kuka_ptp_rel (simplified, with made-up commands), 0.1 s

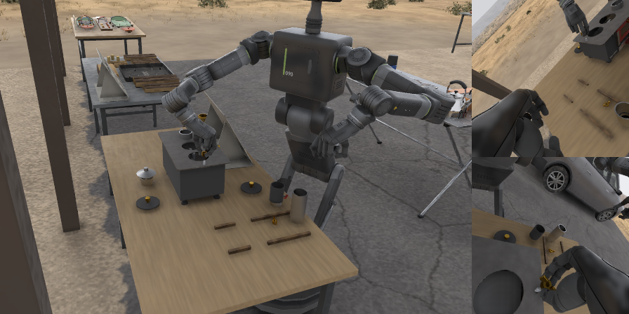R joints 66 22 -61 58 98 -92 -89, 506 -112 234, 1 1 -100, -51 86 1, 8, tips 14 32 124, 24 56 125, 6 54 125, -10 43 56, -22 42 51. L joints 48 72 -40 103 94 -67 -22, 449 340 341, 0 -1 -100, -70 71 0, 24, tips 17 -20 107, 16 -73 108, 6 -43 75, -10 -40 66, -22 -39 60. Torso joints 381. Base. Camera 1483 756 883, -72 -53 -45, -61 79 4

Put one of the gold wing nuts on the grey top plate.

R: PTP_REL {A1 -0.43, A2 0.02, A3 0.03, A4 0.03, A5 -0.33, A6 0.67, A7 -0.22}
R: GRIP(0.0)
